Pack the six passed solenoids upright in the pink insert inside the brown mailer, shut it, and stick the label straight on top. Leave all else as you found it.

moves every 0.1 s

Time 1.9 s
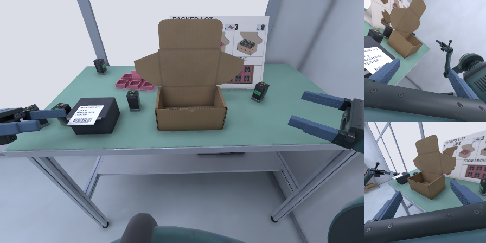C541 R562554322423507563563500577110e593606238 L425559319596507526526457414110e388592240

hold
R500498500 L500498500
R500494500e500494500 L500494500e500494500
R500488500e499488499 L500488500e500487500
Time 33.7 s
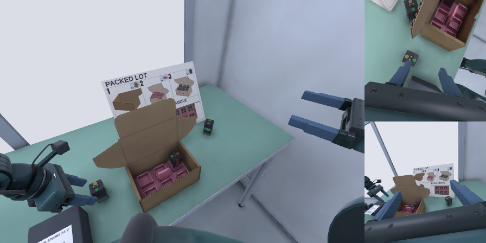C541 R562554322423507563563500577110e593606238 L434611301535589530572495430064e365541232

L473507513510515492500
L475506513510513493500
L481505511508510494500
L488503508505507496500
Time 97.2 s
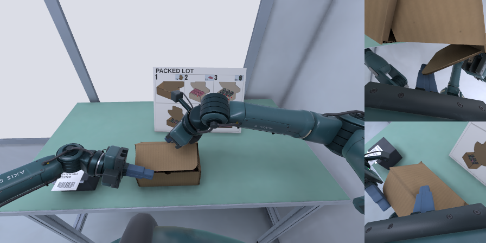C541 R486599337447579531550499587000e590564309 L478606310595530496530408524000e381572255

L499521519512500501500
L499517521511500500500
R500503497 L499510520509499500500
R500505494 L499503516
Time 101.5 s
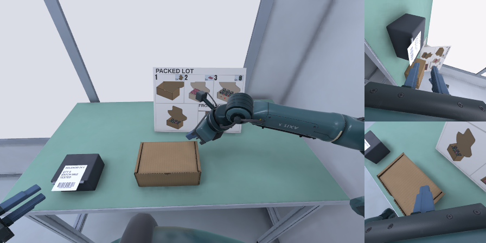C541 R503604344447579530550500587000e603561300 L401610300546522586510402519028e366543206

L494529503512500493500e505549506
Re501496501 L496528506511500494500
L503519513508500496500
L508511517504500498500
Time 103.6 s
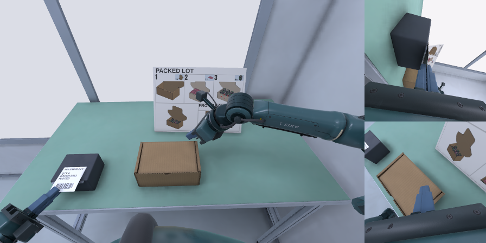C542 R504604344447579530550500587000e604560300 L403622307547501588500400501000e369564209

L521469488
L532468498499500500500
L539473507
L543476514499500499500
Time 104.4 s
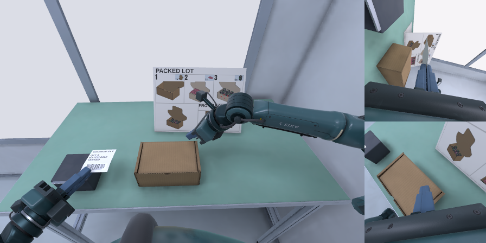C541 R503604345447579530550500587000e603560301 L436601312547504588499400504000e370567209

L544496516e515538516
L546499516498500500500e514533529
L548503517497500501500e512524542
L548508517497500501500e513518551
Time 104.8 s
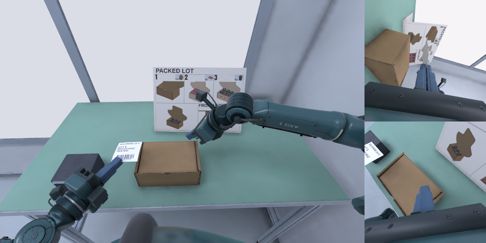C541 R503604345447579530550500587000e604560301 L456600319547506588499400508000e376581221

L547511517497500501500e517514554
L545512516e520512552
L542511515498500501500e522509548
L534510512498500500500e520506539
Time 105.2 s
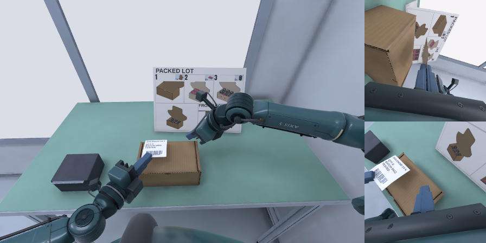C541 R503604344447579530550500587000e604560301 L476604326546509588500401510000e385587243

L524507509498500500500e515503526
L512504504e508501513
L504502501
L500501500
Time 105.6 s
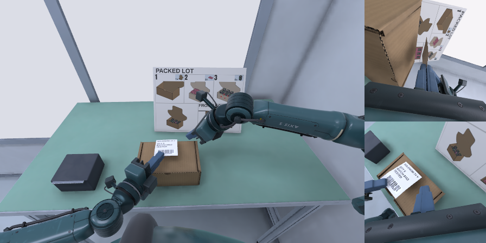C541 R503604345447579530550500587000e603560301 L482606329546511588499401512000e389588251

hold
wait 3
L499500500
hold
hold
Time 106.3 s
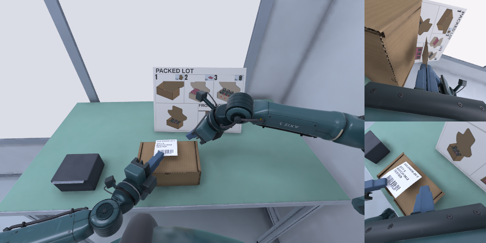C541 R503604345447579530550500587000e604560301 L482606329546511588499401512000e389587251

hold
R491505499 L501508500498501500500e500497504
R480511498 L503515499496502500500e500494509
R468518498 L504517499495502500500e501494511
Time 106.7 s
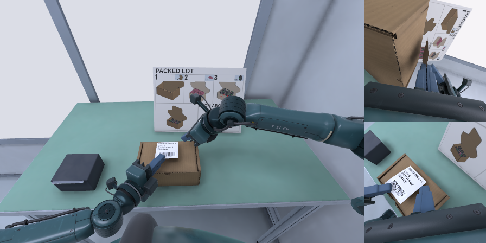C541 R498607344447579530550500587000e600562303 L483610329548514587500401516000e389586252

R462522497 L503516499496501500500e502494511
R469523497 L502510499497500500500
R480522498
R491520499
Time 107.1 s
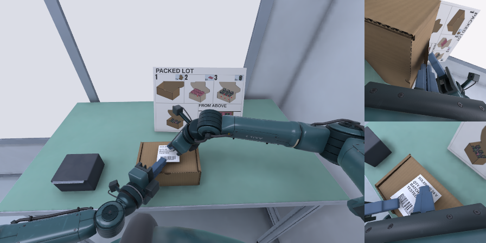C541 R487615343447579530550500587000e589569307 L484614328548517586500402520000e390585255

R497515499
R500508500
L500500500500501500513
L500498500
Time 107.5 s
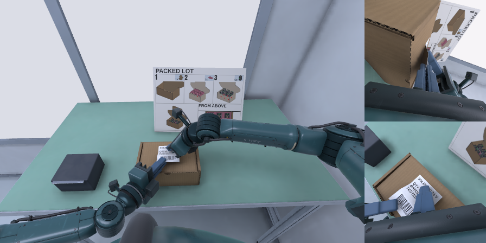C541 R486618343446578531550500587000e588571307 L483614328549517586500402520007e389585256

L499495499e497493505
L492494494e491486503
L482494489500501500540e483481495
L468491488500505501540e472473482
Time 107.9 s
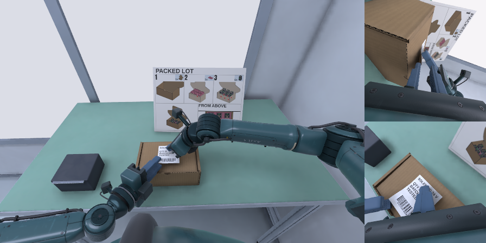C541 R486618343446578531550500587000e588571307 L478611325550517585501402519026e385579256

L459488490500509503540
R501502496 L454485494501512504540
R501497493 L455484495501514504540
R500496491 L466489496500512503500
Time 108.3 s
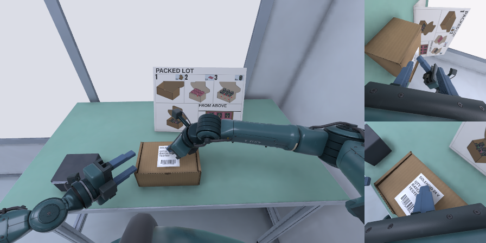C542 R486618341447579531550500587000e589571306 L462605322561519577508402518053e372565240

R500496491 L477493497500508502500
R501500492 L484496498500506502500
R501501493 L485496499500505502500
R501502493 L485495499500505501500
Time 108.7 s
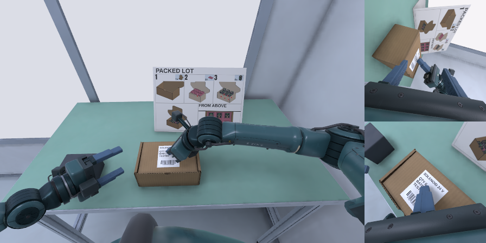C541 R486617338447579531550500587000e590571306 L453603321568522570514402517078e368561232

R500502493 L485495498500505501500
R500505494 L484495497500506502500
R500508496 L482495497500506502500
R500507498 L488496498499504501500
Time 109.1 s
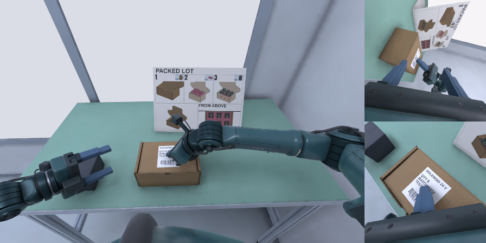C541 R486618336446578531550500587000e590572305 L445601320572524565518403515080e366549234

hold
hold
hold
R500502495
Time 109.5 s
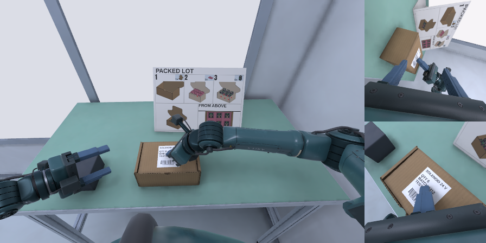C541 R486618336446578532550499587000e590572305 L444601320573524564518403516080e366548234

R500497490
R500496484 L500500500
R501499481
R501506485
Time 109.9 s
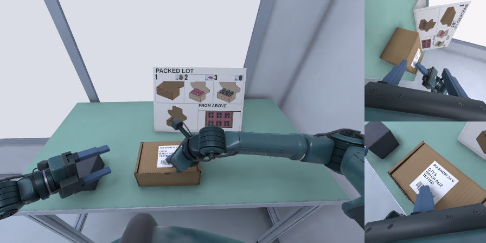C541 R486617330446579531550500587000e591573304 L444601320573524564518403516080e366548234

R500509493
R500507498
hold
hold
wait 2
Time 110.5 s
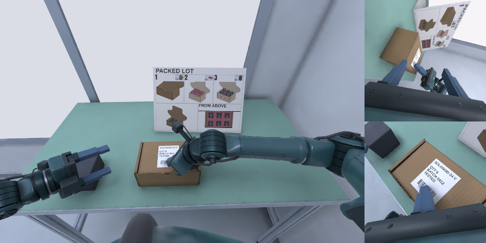C541 R486618329446578532550499587000e591574303 L444601320573524564518403516080e366548234

R500498498
R501488498499500499540e501490505
R509474500499500500540
R519468501500500500540
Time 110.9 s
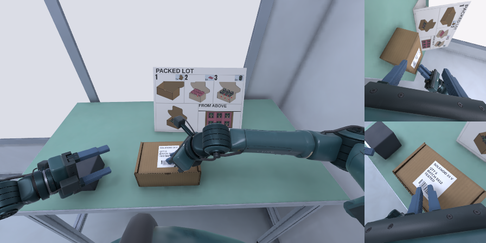C542 R489611328446579531550500587017e593571304 L444601320573524564518403516080e366548234

R531470501500500500540
R539476500500500500540
R543478501500500500540
R543480501500499500540
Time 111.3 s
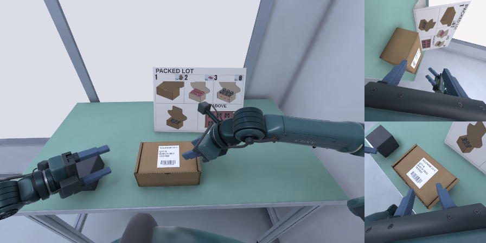C541 R506601328446579531550500587053e607561297 L444601320573524564518403516080e366548234

R540482501
R536483501
R527487501
R519491500
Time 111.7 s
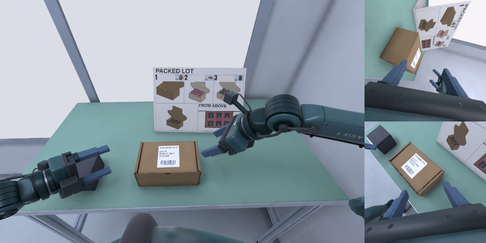C541 R520595329446579530549500587080e619551285 L444601320573524564518403516080e366548234

R509496500
hold
hold
hold
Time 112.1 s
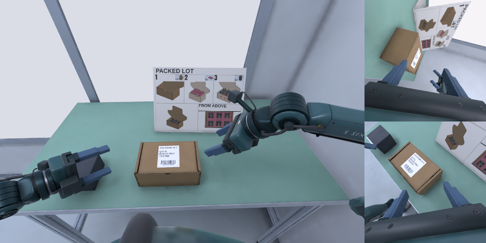C541 R521594329446579530549500587080e621550283 L444601320573524564518403516080e366548234

hold
hold
hold
hold
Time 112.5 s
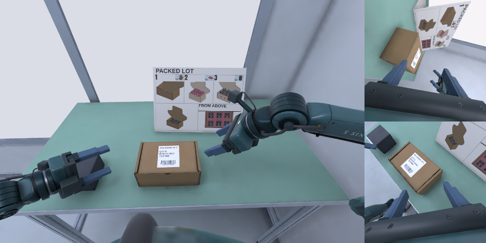C541 R521594329446579530549500587080e621550283 L444601320573524564518403516080e366548234

done
